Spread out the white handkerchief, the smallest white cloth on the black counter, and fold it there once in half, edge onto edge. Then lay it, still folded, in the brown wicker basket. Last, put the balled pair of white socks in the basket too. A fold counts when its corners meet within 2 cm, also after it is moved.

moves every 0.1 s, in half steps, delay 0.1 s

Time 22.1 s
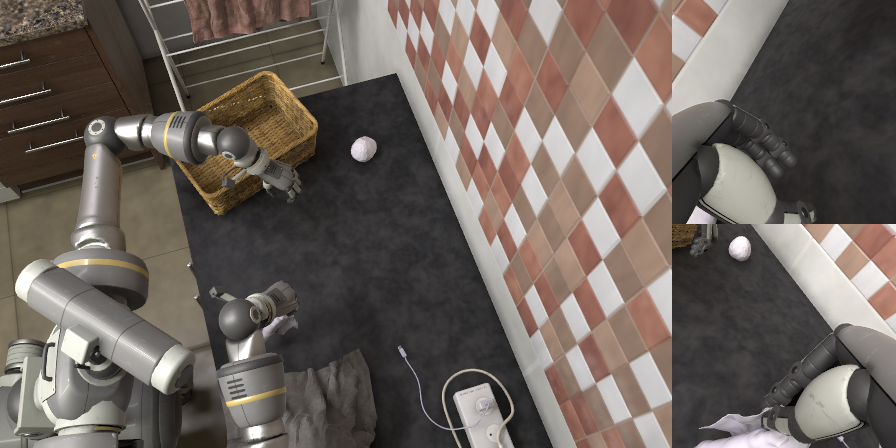C565 R465826359488599509572502569000t512532605i518540605m504540606r489538603l476540592e464802263 L462849433500600500404500528028t513481605i518440605m503440605r490440602l477438592e365816455

R503502498520488525500
R503502498520488525500
R503502498520488525500
R503502498522488524500
R505502497522488524500
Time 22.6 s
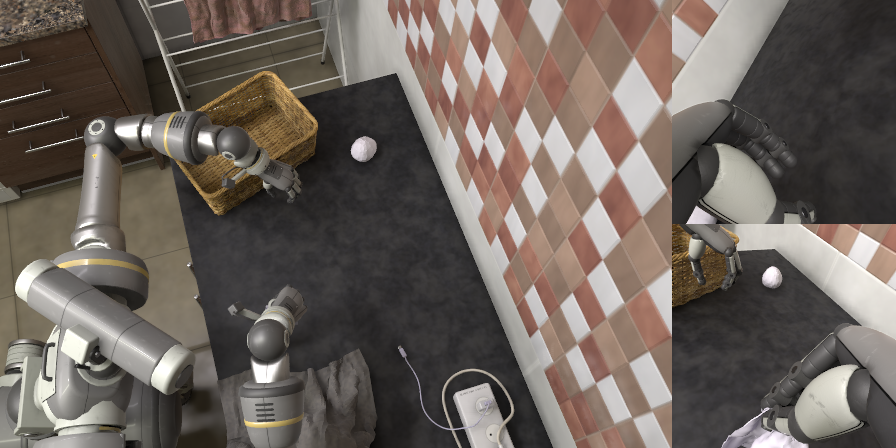C565 R465826359464590524563504578000t512532605i518540605m504540606r489538603l476540592e464815257 L462849433500600500404500528028t513481605i518440605m503440605r490440602l477438592e365816455

R503502498520488525500
R503502498520488525500
R503502498520488525500
R503504498519490523500
R503504501517492520500
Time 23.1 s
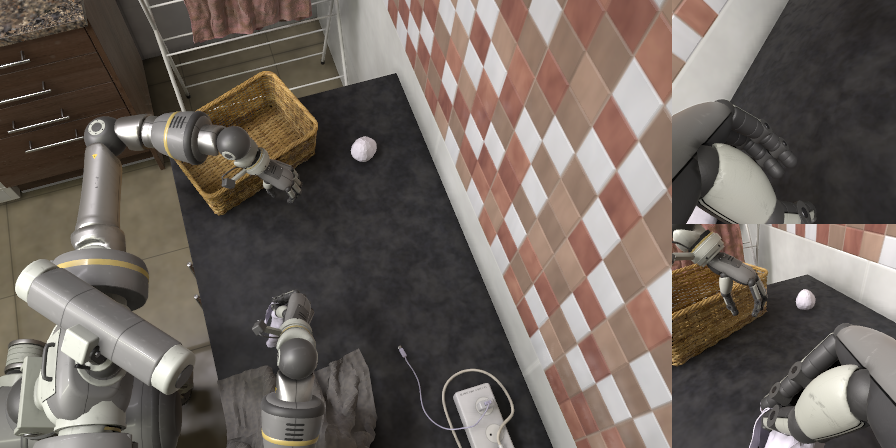C565 R465826358442573535553502585000t512532605i518540605m504540606r489538603l476540592e463828254 L463849433500600500404500528028t513481605i518440605m503440605r490440602l477438592e365816455

R500502500511494514500
R500502500506496510500
hold
R500500500501498502500
hold
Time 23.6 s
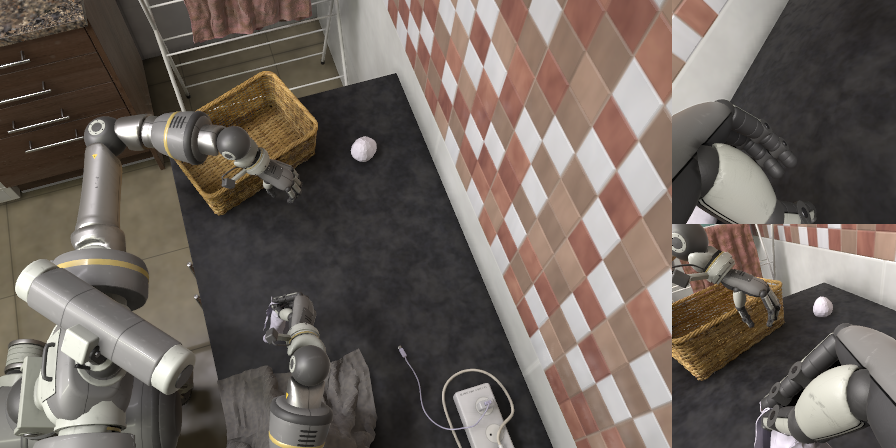C565 R465826359433564538549500587000t512532605i518540605m504540606r489538603l476540592e462834254 L463849433500600500404500528028t513481605i518440605m503440605r490440602l477438592e365816455

hold
hold
hold
hold
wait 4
R498500501499498494500
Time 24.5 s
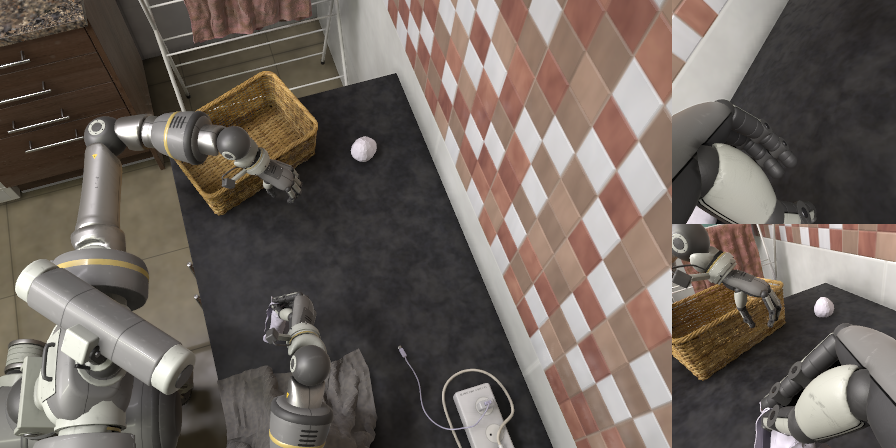C565 R465826359433564538549500587000t512532605i518540605m504540606r489538603l476540592e462834254 L463849433500600500404500528028t513481605i518440605m503440605r490440602l477438592e365816455

R495502503495496489500
R491502505491494482500
R490500506489492474500
R487500506487492468500e507460507
R485502507486490466500
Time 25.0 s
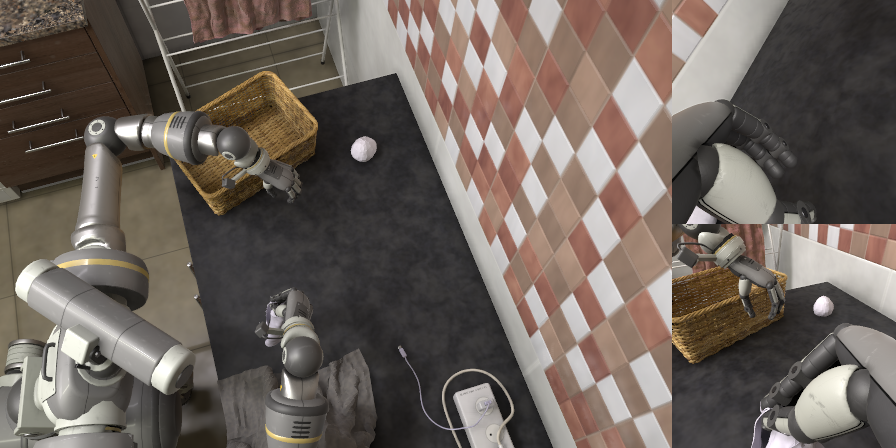C565 R463826359443577530544498590000t512532605i518540605m504540606r489538603l476540592e463830256 L463849433500600500404500528028t513481605i518440605m503440605r490440602l477438592e365816455

R487500506486490466500
R485502507486490466500
R485502507486490466500
R484502508486490466500
R485502507486490466500
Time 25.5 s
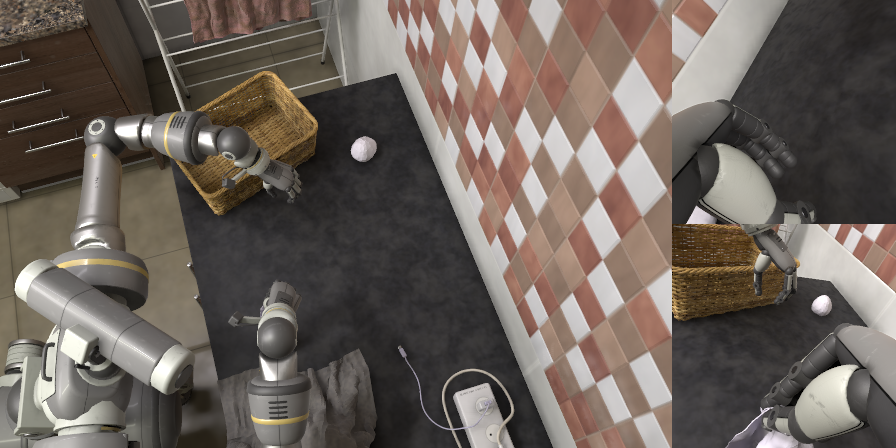C565 R460828361469594514535497594000t512532605i518540605m504540606r489538603l476540592e465820260 L463849433500600500404500528028t513481605i518440605m503440605r490440602l477438592e365816455

R485504507487490468500
R488504507488490470500
R490504506489490471500
R490502504492494479500
R492502502494496487500
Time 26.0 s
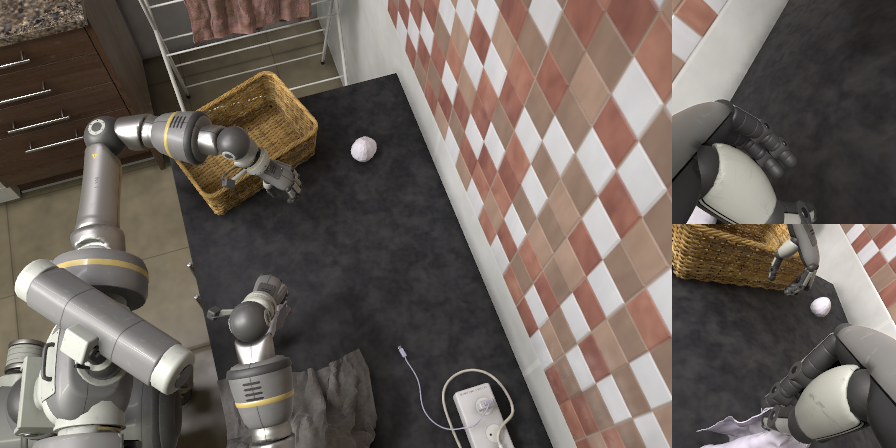C565 R458829362496600502526499597000t512532605i518541605m504540606r489538603l476540592e465812264 L463849433500600500404500528028t513481605i518440605m503440605r490440602l477438592e365816455

hold
R500500500499500498500
hold
hold
hold
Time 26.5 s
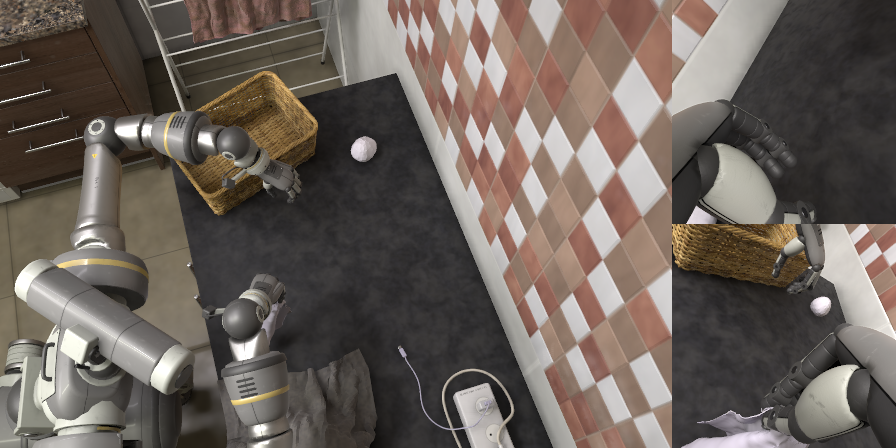C565 R457829362500600500525500597000t512532605i518541605m504540606r489538603l476540592e465810266 L462849433500600500404500528028t513481605i518440605m503440605r490440602l477438592e365816455

hold
hold
hold
hold
hold
R501508509500494500500
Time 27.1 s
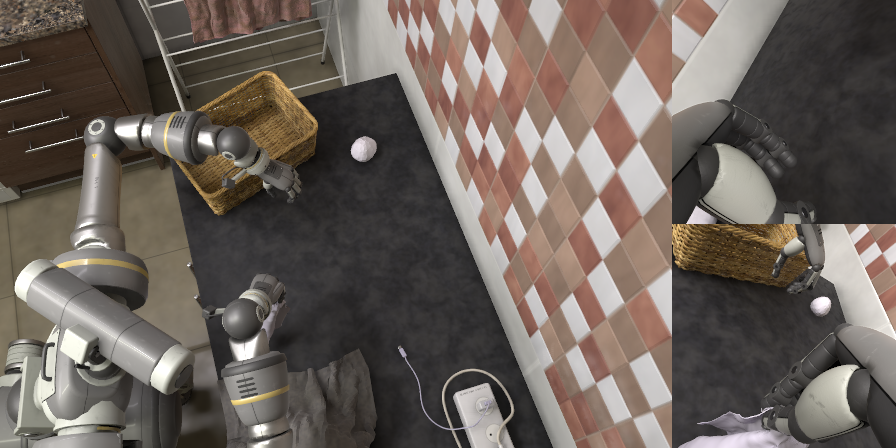C565 R457829362500600500525500597000t512532605i518541605m504540606r489538603l476540592e465810266 L462849433500600500404500528028t513481605i518440605m503440605r490440602l477438592e365816455

R502518518500488500500
R506532525500484500500
R513544529500484500500
R527548525
R539546521502502499500
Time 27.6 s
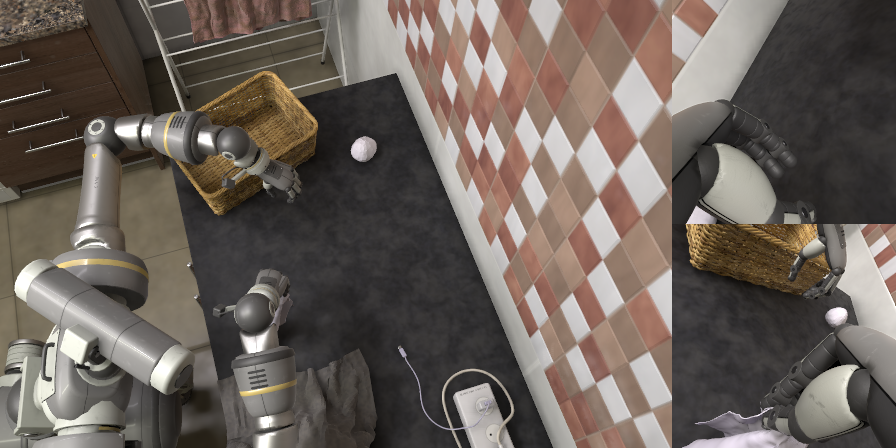C565 R460837368500600500514500599000t511532605i518541605m504540606r489538603l476540592e466815269 L463849433500600500404500528028t513481605i518440605m503440605r490440602l477438592e365816455

R548544517502510499500
R552540520500516500500
R548538520500524500500
R542536519500530500500
R540536515499534498500
